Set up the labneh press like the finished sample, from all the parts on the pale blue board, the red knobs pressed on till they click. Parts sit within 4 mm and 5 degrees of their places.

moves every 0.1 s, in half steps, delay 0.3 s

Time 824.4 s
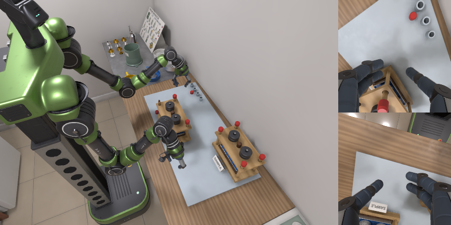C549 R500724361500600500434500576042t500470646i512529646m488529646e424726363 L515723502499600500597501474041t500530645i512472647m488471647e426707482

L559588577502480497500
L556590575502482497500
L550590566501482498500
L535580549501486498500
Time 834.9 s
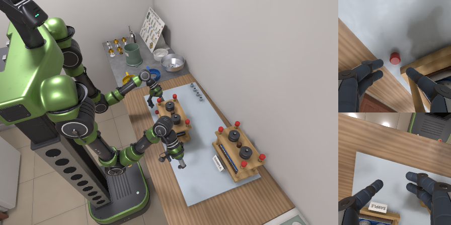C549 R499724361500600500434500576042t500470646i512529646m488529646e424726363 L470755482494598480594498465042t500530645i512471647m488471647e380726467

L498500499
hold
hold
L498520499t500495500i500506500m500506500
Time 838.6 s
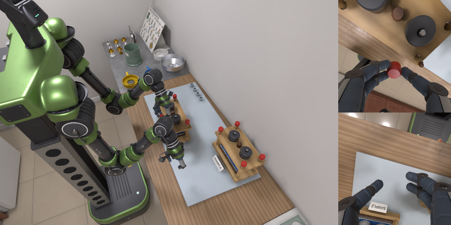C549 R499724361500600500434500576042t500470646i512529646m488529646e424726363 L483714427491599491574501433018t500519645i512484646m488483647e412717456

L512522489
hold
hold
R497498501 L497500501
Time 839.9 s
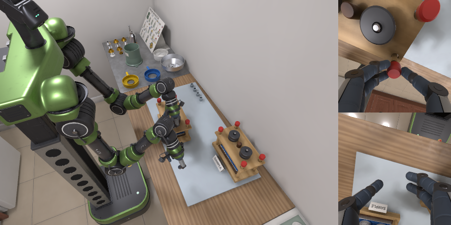C549 R499724361500600500434500576042t500470646i512529646m488529646e424726363 L494719415488599492563502423018t500519645i512484646m488483647e421712451

hold
hold
hold
Lt500495499i500503499m500505499
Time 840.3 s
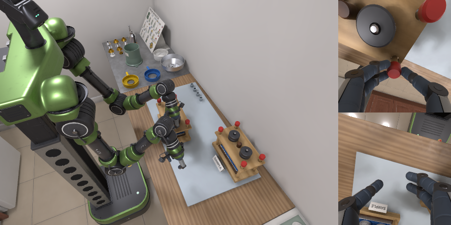C549 R499724361500600500434500576042t500470646i512529646m488529646e424726363 L494722415488599492563502423018t500519645i512484646m488483647e419713451

L497498501t500501500i500501500m500501500
Lt500502500i500498500m500499500
L497494501499500497500t500503500i500497500m500497500
L496482502502500497500t500503500i500496500m500496500
L493468503504500493500t500507500i500491500m500490500
L485462512509500487500t500507500i500490500m500490499
L477466521513500480500
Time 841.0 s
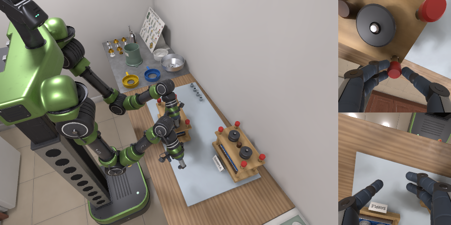C549 R499724361500600500434500576042t500470646i512529646m488529646e424726363 L494722415488599492563502423022t500521645i512483647m488482647e419713451

L471480529512500482500m500497500
L470492531509500487500m500499500
L477498523
hold
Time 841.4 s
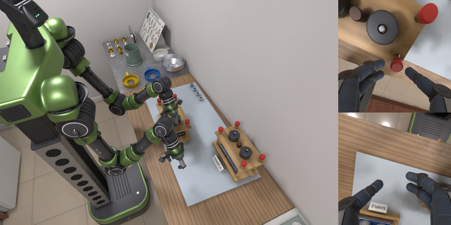C549 R500724361500600500434500576042t500470646i512529646m488529646e424726363 L493717416493600496563501423037t500528645i512474647m488473647e418713450

hold
hold
hold
L497508501
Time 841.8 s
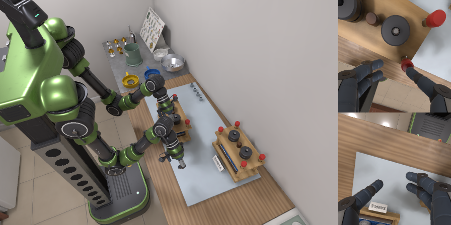C549 R499724361500600500434500576042t500470646i512529646m488529646e424726363 L489716421501600500563500423041t500529645i512471647m488471647e414716452

L496518502
L498524503
L498524503
L496528502
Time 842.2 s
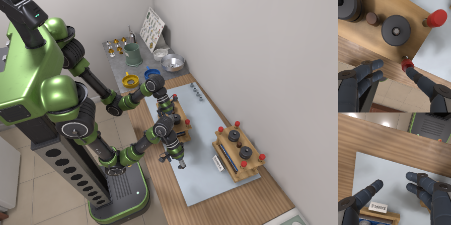C549 R499724361500600500434500576042t500470646i512529646m488529646e424726363 L489716421500600501563500423041t500529645i512471647m488471647e414716452

L495534504t500503501
Lt500503502
L497530505t500505503
hold
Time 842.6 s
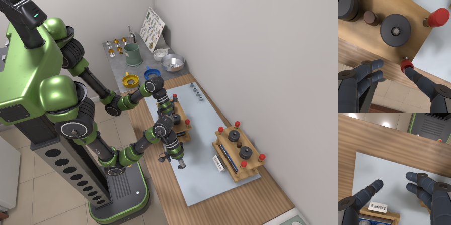C549 R499724361500600500434500576042t500470646i512529646m488529646e424726363 L489718421502600499563498423038t500527644i512471647m488471647e412717452

Lt500506504
Lt500506504
Lt500506504
hold
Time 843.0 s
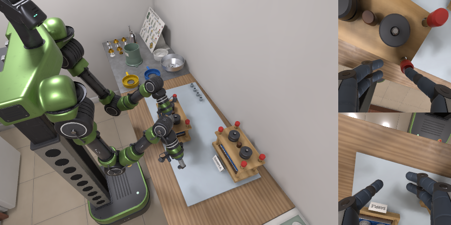C549 R499724361500600500434500576042t500470646i512529646m488529646e424726363 L489718421504600498563496423039t500527644i512471647m488471647e411717453

Lt500505503
hold
hold
L496514502
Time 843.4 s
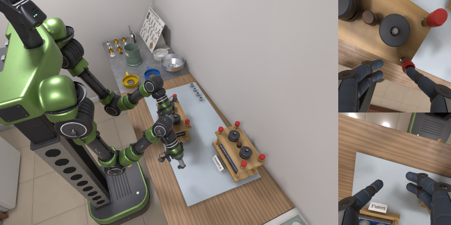C549 R499724361500600500434500576042t500470646i512529646m488529646e424726363 L489718421504600497563495423042t500530645i512471647m488471647e411717453

L496492502
L493472500t500502502
L486450496504500505500t500500501
L461424484500500500500t500498499
L427414473499500497500t500497498
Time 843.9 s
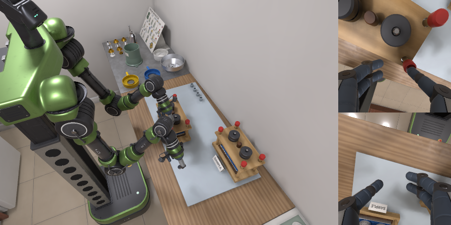C549 R499724361500600500434500575042t500470646i512529646m488529646e424726363 L489717421503600498563497423044t500533647i512471647m488471647e412717453

L397430463498500496500t500497498
L386458463498500496500
L401494468497500498500
L429518480
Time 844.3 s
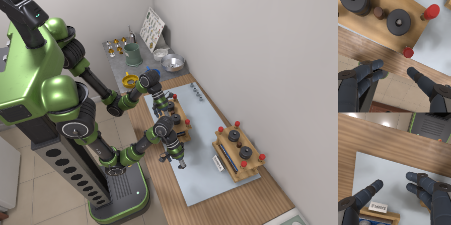C549 R499724361500600500434500576042t500470646i512529646m488529646e424726363 L482705418502600499563498423043t500531646i512471647m488471647e415715450

L461522491498500499500
hold
hold
hold
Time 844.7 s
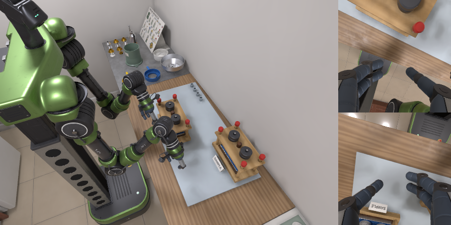C549 R499724361500600501434500576042t500470646i512529646m488529646e424726363 L467704413504600497563496423041t500530646i512471647m488471647e407718448

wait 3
L497500501
L497502501
hold
hold
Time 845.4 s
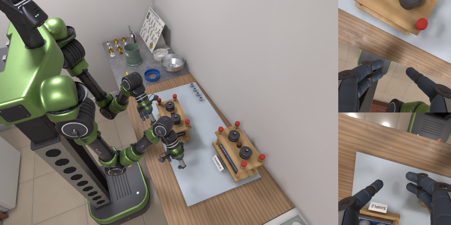C549 R499724361500600500434500576042t500470646i512529646m488529646e424726363 L466705412504600497563495423041t500530646i512471647m488471647e405719449

hold
hold
hold
hold
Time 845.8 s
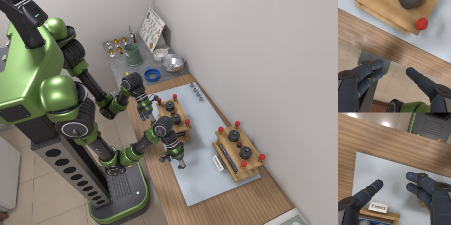C549 R499724361500600500434500576042t500470646i512529646m488529646e424726363 L466706412504600497563495423041t500530646i512471647m488471647e404719449

hold
hold
hold
hold
